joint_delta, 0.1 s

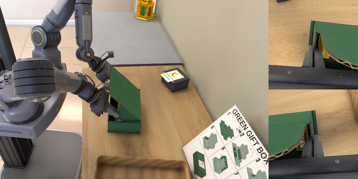R joints 22 42 44 136 -130 56 117, 452 -123 114, 70 4 -71, 5 -100 -1, 2. L joints -21 38 9 134 -120 49 140, 438 84 114, 70 5 -72, 8 -100 1, 2. Torso joints 468. Base. Camera 507 -795 842, 1 76 -65, 99 6 9

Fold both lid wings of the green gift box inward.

R504591458542316635609513 L496593496536368656659498 B500500500
